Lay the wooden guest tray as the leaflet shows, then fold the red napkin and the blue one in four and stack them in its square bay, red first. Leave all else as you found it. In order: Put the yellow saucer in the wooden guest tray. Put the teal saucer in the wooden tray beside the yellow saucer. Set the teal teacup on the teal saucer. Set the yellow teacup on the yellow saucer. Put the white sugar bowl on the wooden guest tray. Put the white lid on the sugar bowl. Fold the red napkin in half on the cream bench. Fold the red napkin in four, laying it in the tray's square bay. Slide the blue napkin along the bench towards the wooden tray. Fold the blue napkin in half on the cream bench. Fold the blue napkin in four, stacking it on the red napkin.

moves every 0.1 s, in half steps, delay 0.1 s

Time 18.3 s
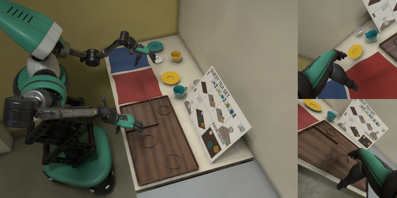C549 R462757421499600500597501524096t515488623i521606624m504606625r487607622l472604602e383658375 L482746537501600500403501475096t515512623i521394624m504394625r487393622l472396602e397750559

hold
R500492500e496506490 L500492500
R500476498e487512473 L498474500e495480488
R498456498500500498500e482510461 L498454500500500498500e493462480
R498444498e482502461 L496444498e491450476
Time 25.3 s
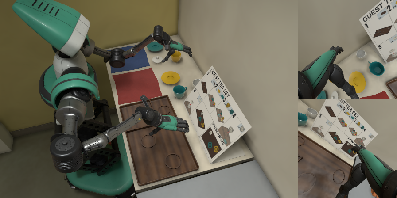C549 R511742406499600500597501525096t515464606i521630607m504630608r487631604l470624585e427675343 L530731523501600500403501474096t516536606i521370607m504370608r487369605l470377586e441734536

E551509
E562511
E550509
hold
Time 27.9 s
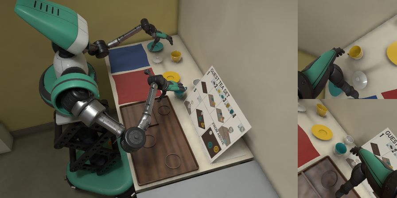C549 R517760482499600500579501561096t515471613i521622614m504622615r487623611l471619591e474722385 L510759594500600499407500463096t514527614i521378614m504378615r487377611l471381590e409740568

R508526612502484500500e523510597 L469540604502494500500
R510526613502484500500e518504596 L469538602502494500500
R510526611502482498500e511500599 L471538594
R508526610502482498500e504498601 L477528577500496498500
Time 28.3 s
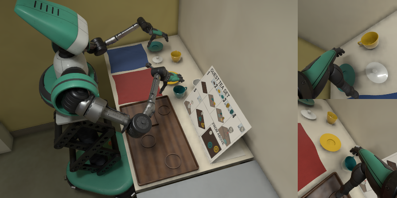C549 R518766505499600499572501570096t515471613i521622614m504622615r487623611l471619591e479724406 L503768615500600499408499460096t514528614i521378614m504378615r487377611l471381590e406737572

R508528610502484498500 L484520554
R509528607502484498500 L492510529
R508524600502486498500 L497504512502498500500
R507518579502488498500
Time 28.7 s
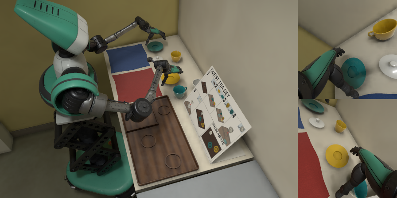C549 R520771528499600499563501578096t515471613i521622614m504622615r487623611l471619591e479723427 L500772627500600499409500458096t514528614i521378614m504378615r487377611l471381590e407735574

R504514556502492498500e489480559
R504508530e499480531
Re504484511
R504500501
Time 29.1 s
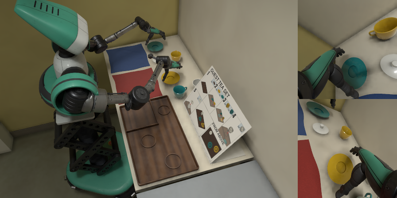C549 R520774540500600500557500582096t515471613i521622614m504622615r487623611l471619591e476719441 L500773627500600500409500458096t514528614i521378614m504378615r487377611l471381590e407735574

hold
hold
hold
hold
Re496508501
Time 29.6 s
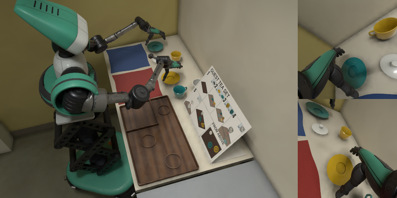C549 R521774541500600500558500582096t515471613i521622614m504622615r487623611l471619591e476718441 L500773627500600500409500458096t514528614i521378614m504378615r487377611l471381590e407735574

Re487524505
R498500500e477536509
Re471538512
Re468536515
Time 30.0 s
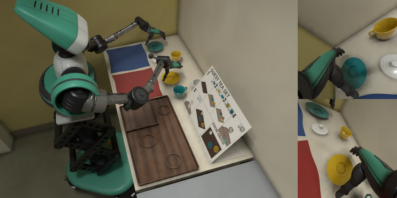C549 R521774541500600500558500582096t515471613i521622614m504622615r487623611l471619591e474722442 L500773627500600500409500458096t514528614i521378614m504378615r487377611l471381590e407735574

R500500498e467534519
Re467532521
R500502498e467526521
R500502500498500500500e476514515
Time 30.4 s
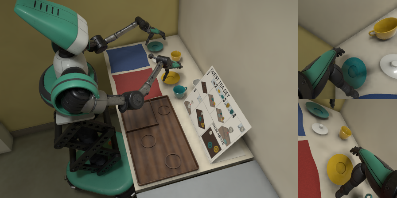C549 R521774541500600501558500582096t515471613i521622614m504622615r487623611l471619591e468729445 L500773627500600500409500458096t514528614i521378614m504378615r487377611l471381590e407735574

hold
R500498500
hold
hold
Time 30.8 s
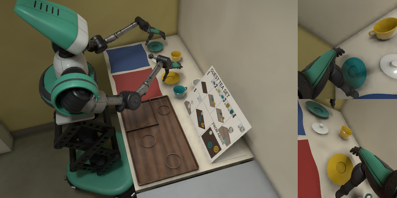C549 R521774540500600500558500582096t515471613i521622614m504622615r487623611l471619591e465731448 L500773627500600500409500458096t514528614i521378614m504378615r487377611l471381590e407735574

R500500502
R502510509
R505524515e506482510
R503536513e511482505
R503542505e510488500
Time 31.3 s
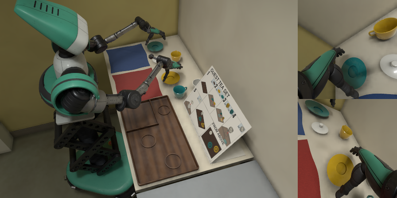C549 R522777542500600500558500582096t515471613i521622614m504622615r487623611l471619591e466728449 L500773627500600500409500458096t514528614i521378614m504378615r487377611l471381590e407735574

R500542500502500500500e505494497
R500536498e504494499
R500520498
hold
